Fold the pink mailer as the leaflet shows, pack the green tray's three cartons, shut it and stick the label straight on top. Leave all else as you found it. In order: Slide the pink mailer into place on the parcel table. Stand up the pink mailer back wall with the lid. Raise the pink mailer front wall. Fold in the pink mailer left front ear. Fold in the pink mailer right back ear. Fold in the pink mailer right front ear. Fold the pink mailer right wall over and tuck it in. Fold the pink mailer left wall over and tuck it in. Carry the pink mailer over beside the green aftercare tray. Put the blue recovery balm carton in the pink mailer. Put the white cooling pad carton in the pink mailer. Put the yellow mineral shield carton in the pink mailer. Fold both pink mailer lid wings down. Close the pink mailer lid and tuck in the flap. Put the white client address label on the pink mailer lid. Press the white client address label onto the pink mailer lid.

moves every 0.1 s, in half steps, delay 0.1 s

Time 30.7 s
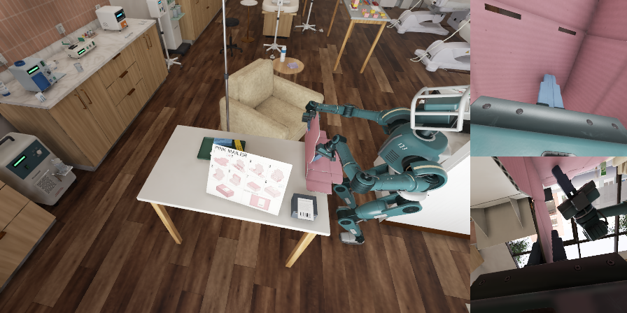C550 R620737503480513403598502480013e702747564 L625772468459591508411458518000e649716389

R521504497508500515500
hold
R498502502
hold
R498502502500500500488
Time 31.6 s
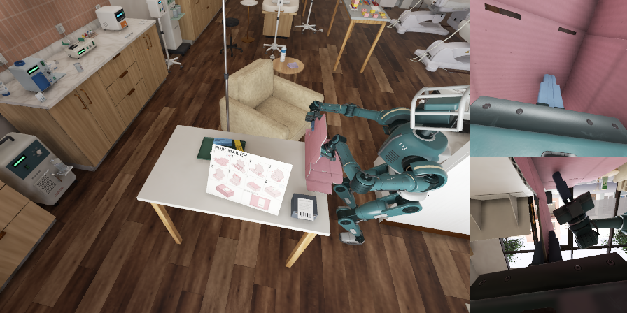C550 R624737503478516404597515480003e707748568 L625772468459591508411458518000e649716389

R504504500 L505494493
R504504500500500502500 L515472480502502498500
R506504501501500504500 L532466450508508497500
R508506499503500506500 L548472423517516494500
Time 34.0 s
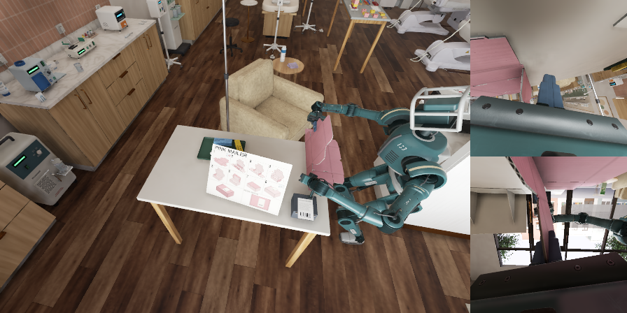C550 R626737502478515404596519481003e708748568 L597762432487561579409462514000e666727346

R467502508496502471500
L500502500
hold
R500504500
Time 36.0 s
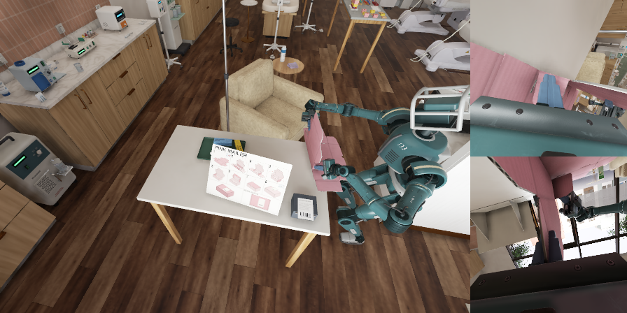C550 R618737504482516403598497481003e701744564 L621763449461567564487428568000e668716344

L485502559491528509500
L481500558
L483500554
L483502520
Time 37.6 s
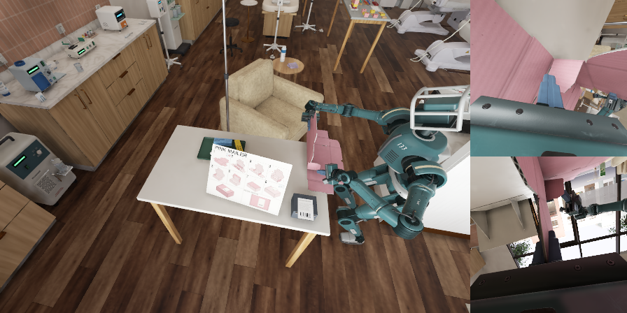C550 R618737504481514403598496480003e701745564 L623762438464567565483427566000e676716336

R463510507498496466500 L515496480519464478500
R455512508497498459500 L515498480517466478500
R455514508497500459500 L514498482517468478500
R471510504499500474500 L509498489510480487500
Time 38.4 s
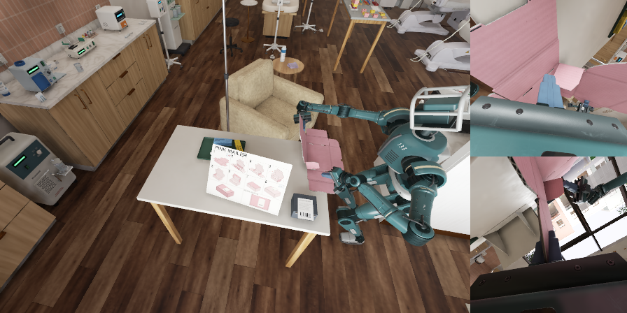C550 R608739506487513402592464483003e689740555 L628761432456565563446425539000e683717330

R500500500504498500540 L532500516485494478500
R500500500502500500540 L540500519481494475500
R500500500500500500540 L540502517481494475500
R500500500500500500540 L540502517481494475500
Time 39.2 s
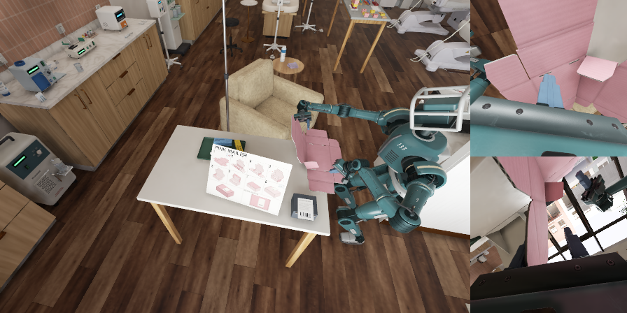C550 R608739509484515402591464479060e691740557 L642761438475587542424456547000e670709342

R517500593500542500500 L551502529480488479500
R523500577504534502500 L552504533484486484500
R531504558512522503500e571488545 L552506537485482488500
R549508528525504507500e560472540 L550510538489480495500
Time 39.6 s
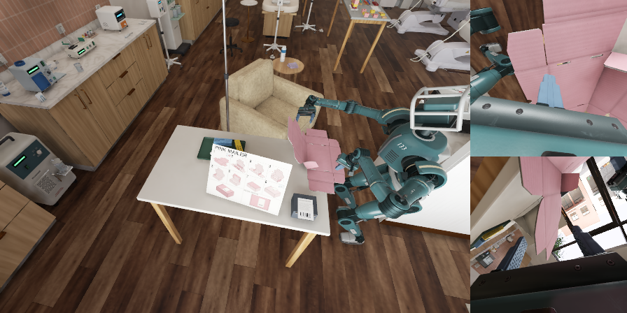C550 R612739528457516411582465454085e710743571 L654762444486595527414475545000e662703354

R566510504539488509500e549472530 L547512540490480501500
R572510491545480510500e539474523 L547512540490480503500
R566512484545478510500e528472518 L549510542492480503500
R553518464546476504500e509472509 L549510542492480503500
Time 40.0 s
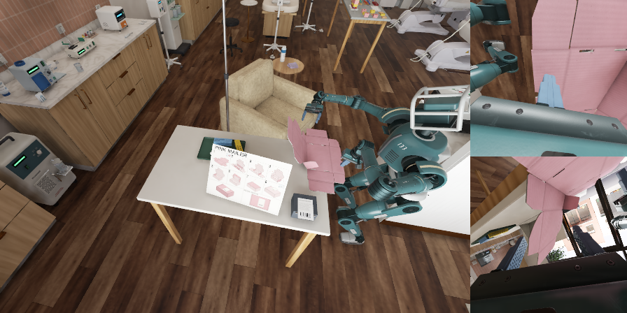C550 R625741530459536416585483451085e721737578 L664764453484597516408480534000e655698372

R539522444545478498500 L547510540492480503500
R522528422545478494500 L542510535492482501500
R510532406545478492500 L536508531494484501500
R502532402546480490500 L520504519496490501500
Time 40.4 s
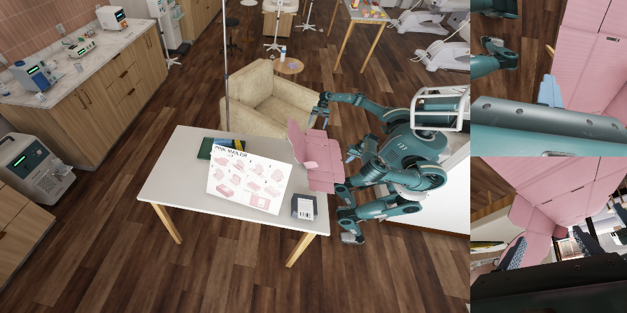C550 R634746518473563428593498463085e718732578 L675766462480598506405479521000e652694393

R502530404546480490500
R503528408543480491500
R502524420537484493500
R502514454523490495500
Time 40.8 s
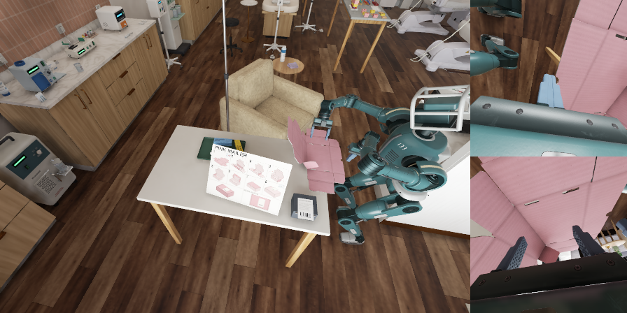C550 R635753497488586450598500478085e698728567 L677767464479598503404479517000e653694399

R500504486
R500500500
hold
R500502500500500500460 L500504500
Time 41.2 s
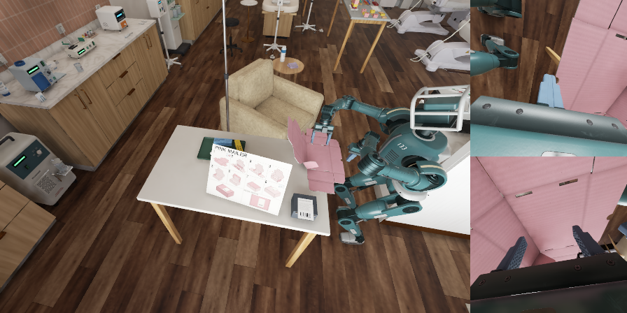C550 R635755490493591459598500482085e692726561 L677767464479598504404479518000e653694399

R494518501500500500460 L500526502501500506500
R490534503500500500460 L500548502502500512500
R488540502498500500465 L500556502502500514500
R488540500 L496550501502500514500
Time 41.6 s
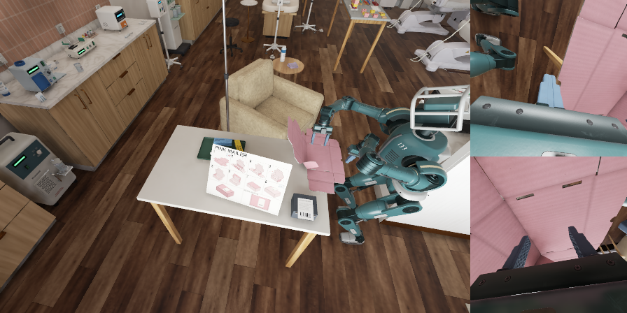C550 R634759491493591459598500482066e692727561 L677772464475597504405474517000e652696402

R490540503 L483536504504500519500e501506526
R490538503 L475520505505500521500e505496523
R494530501 L483508504
R498524500 L494500499501500504500
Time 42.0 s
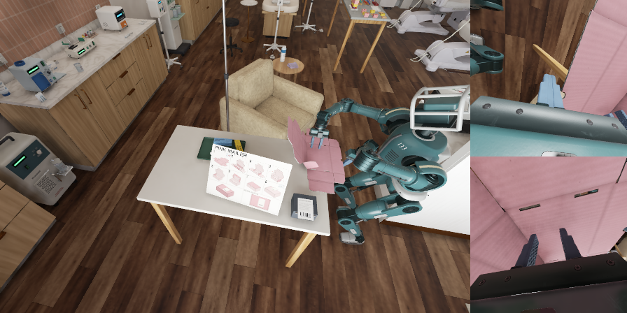C550 R631767491493591458598500482040e692732561 L674781465462592507409461516000e652698408

R500522500
R500522500
R500524500
hold
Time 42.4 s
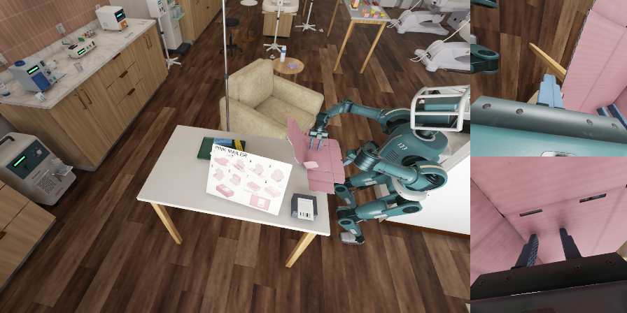C550 R631770491492590458598501482040e692733561 L674780465460591508410459516000e653697408

hold
hold
hold
L496502501
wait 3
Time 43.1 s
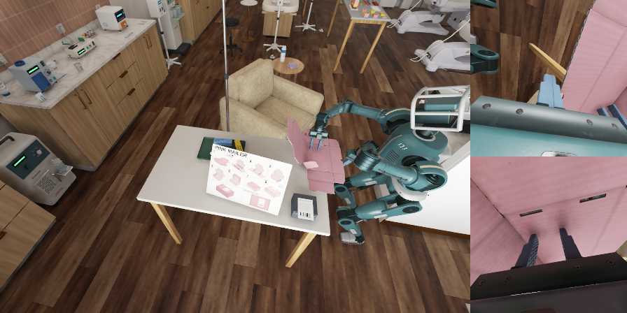C550 R631770491492590458598500482040e692733561 L673781465460591508410459516000e652698408

L483498504
L471490504
L479468503
L485444504500500502500
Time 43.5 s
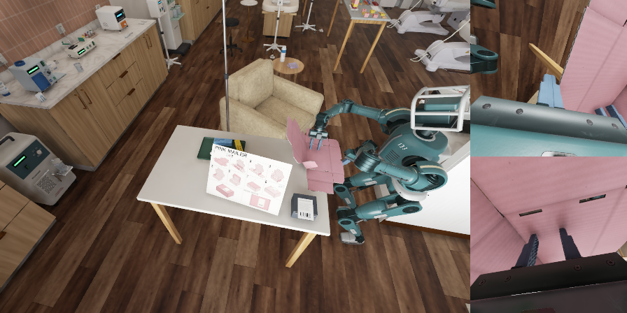C550 R631770491492590458598501482039e692733561 L671779465461592507410460516000e652697406

L483434506
L475436507
L461440509
L450450510
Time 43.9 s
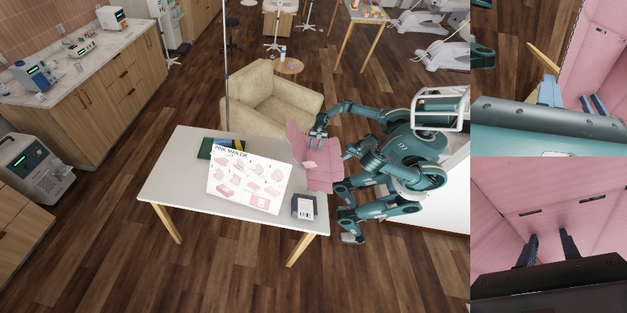C550 R631770491492590458598501482039e692733561 L667766466460592507410460516000e654690401

L438466510
L432482512
L430504511
L434522512
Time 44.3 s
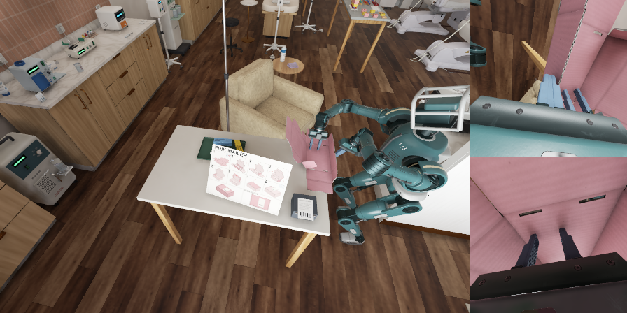C550 R631770491492590458598501482039e692733561 L655760468460591508410460516000e654689396

L445534507e494518501
L463532505
L502506498
L537480493
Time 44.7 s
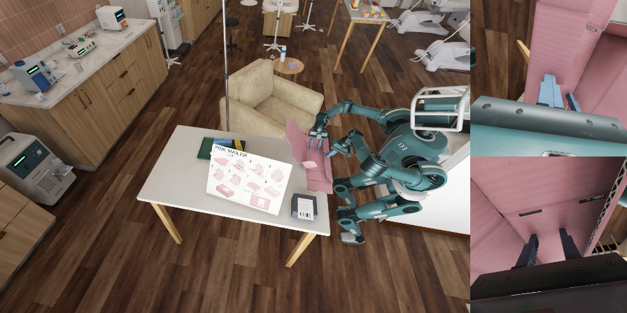C550 R631770491492590458598501482039e692733561 L646764470460591508410459516000e653692395

L558480489
L562490488
L554500487500500498500
L540504483501502492500
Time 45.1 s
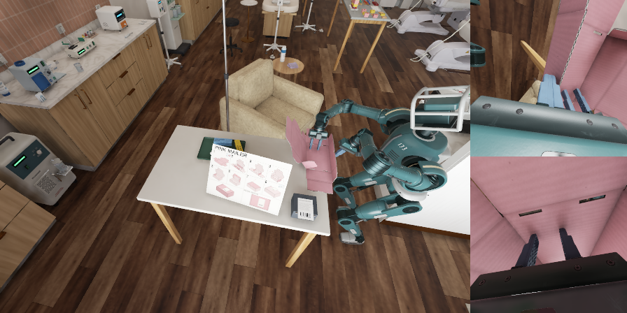C550 R631770491492590458598501482039e692733561 L658760468460591508410459516000e655689396

L529500463505510476500
L522494440509518461500
L518492424516524456500
L514492421523526461500
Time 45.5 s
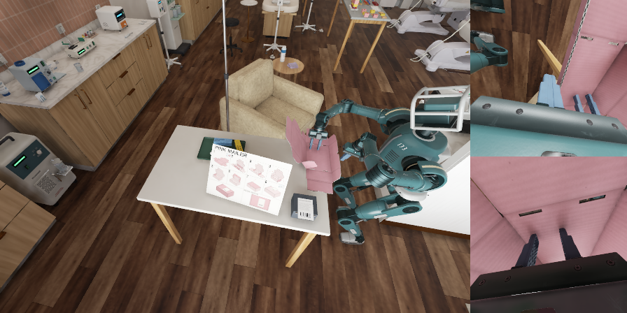C550 R631770491492590458598501482039e692733561 L664759458480597515406477523000e654692382

L510498421532526474500e559566336
L504506422540528487500e586572341
L500512419543528491500e614576347
L496514423541526493500e622562380
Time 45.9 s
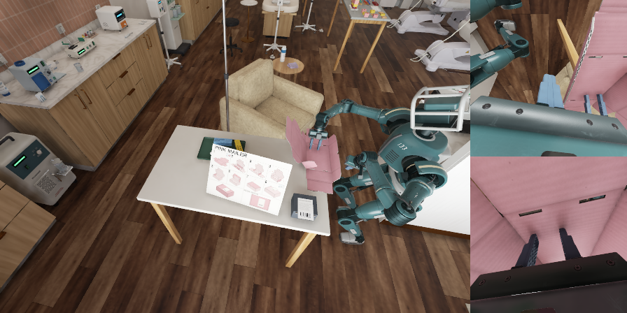C550 R631770491492590458598501482039e692733561 L666759440503591542409485538000e667707346

L489518446527516495500e585540430
L483522472510506497500
L487516490502502500500
hold
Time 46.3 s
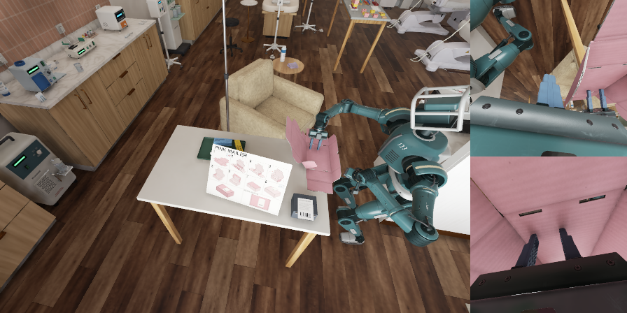C550 R631770491492590458598501482039e692733561 L664763430510582557412481544000e685716329

hold
hold
L482500502500502500500
L464500501500504500500
L447500503
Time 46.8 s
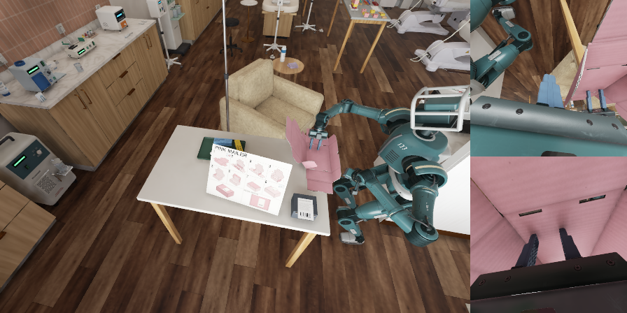C550 R631770491492590458598501482039e692733561 L663763430510582557413480545000e685716329

L433500506
L430500513498502498500
L430502526
L442504541
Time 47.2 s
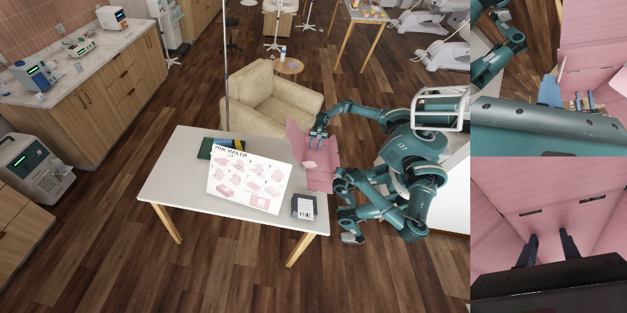C550 R631770491492590458598501482039e692733561 L649762432512582556414481546000e677716334

L455506557500502496500
L474510565499504494500e446492560
Re500500500 L492516567499504494500
L511520560499504494500
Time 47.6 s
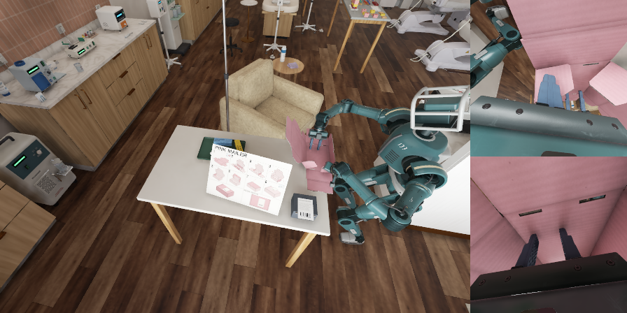C550 R631770491492590458598501482039e692733561 L640763443516582555414484549000e666716346

L524524549499504494500
L530524536
L529518524500502498500
L517510510500502498500
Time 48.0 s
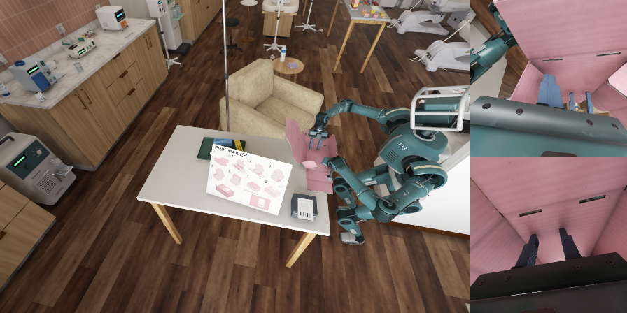C550 R631770491492590458598501482039e692732561 L644768454520582554415488551000e660716354

L502502500
L479492487500498502500
L461482471501496504500
L461476457501496506500
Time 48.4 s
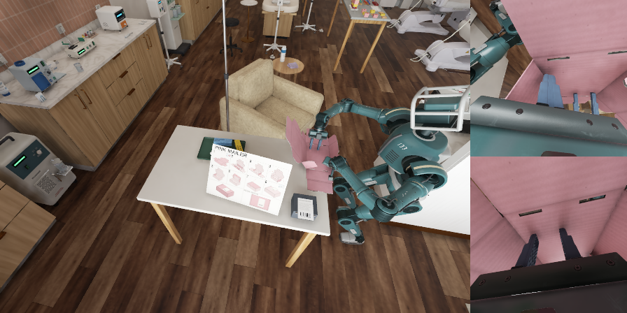C550 R631770491492590458598501482039e692732561 L645768454521582554415488551000e660717354

L472478448501496506500
L485482444501496506500
L492482438501496504500
L496472437501496504500
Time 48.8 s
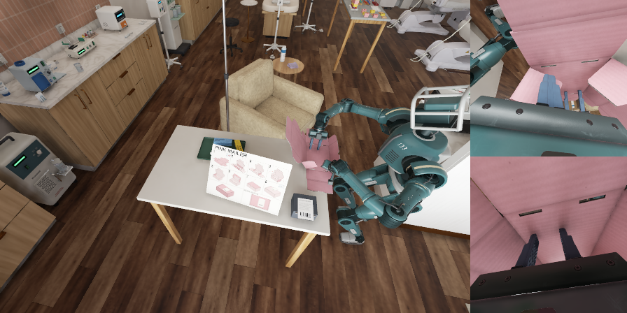C550 R631770491492590458598501482039e692732561 L639763443515582556414483548000e666716346

L498464439
L500476464
L500494488
hold
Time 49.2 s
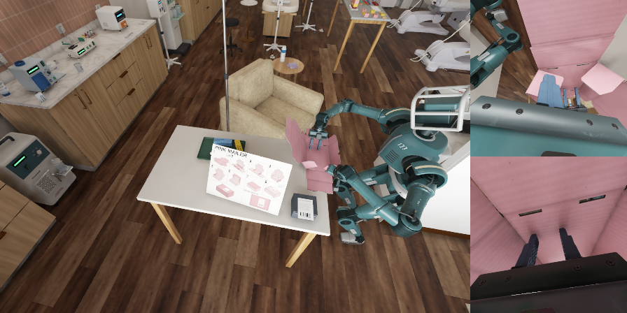C550 R631770491492590458598501482039e692732561 L639757431512582557414480546000e674715338

hold
L495474505504498497540
L490448513513496492540
L485456520524494487540
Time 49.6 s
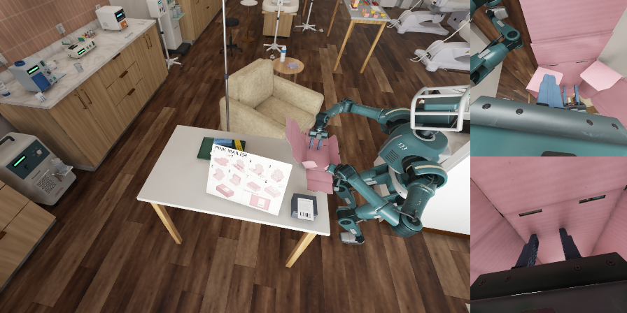C550 R631770491492590458598501482039e692732561 L638753432513580559413481545000e674715338

L481478526533492480540
L478490528537490478540e500520500
L478492530537490478540
L478492528537492478540
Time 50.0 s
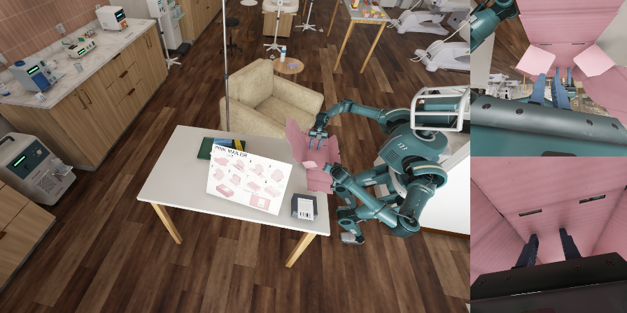C550 R631770491492590458598501482039e692732561 L635747437519561577408484535018e673717338

L479492526537492478540
L476494527537490476540
L478494530535490478540
L485498542531492482540
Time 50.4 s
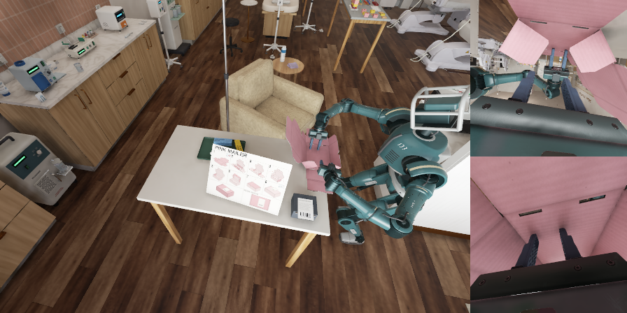C550 R631770491492590458598501482039e692732561 L630746443521534592403492525054e672725340

L491502557526494485540
L500508564515496490540
L506514561504498497533
L507524541e486504518
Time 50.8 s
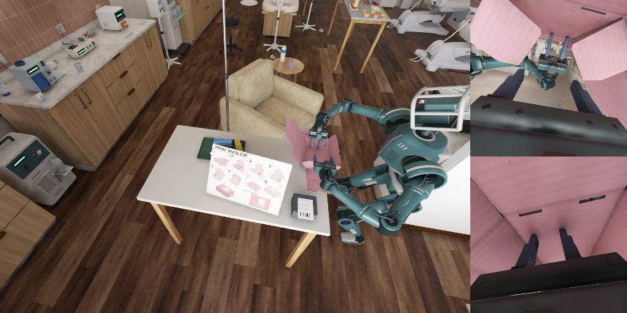C550 R631770491492590458598501482039e692732561 L629746456520517597402498520090e668732345

L502532518e493508511
L497530506e499514506
L498526502e502512502
L500520500
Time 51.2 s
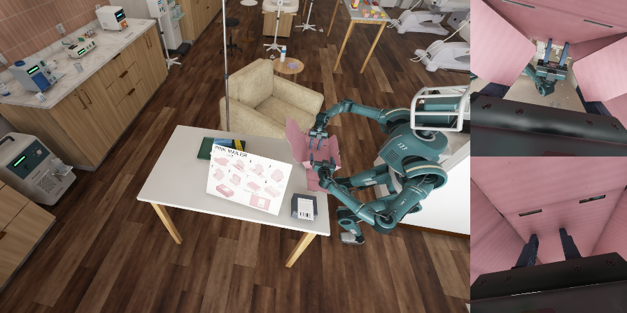C550 R631770491492590458598501482039e692732561 L630751460520517597402498520109e666735348

hold
hold
R524482499502502498460 L502520498500500500460
R542442501 L502524498500500500460
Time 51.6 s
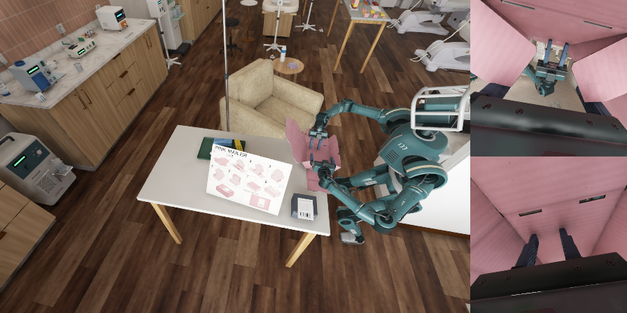C550 R631770491492590458598500482040e692732561 L630751460520517597402498520109e666734348

R540408515500502502500 L504526499500500500460
R534412536496502503500 L504528500500500500460
R522438565489500511500 L504528500500500498460
R511466588482496518500 L504528500500500498460
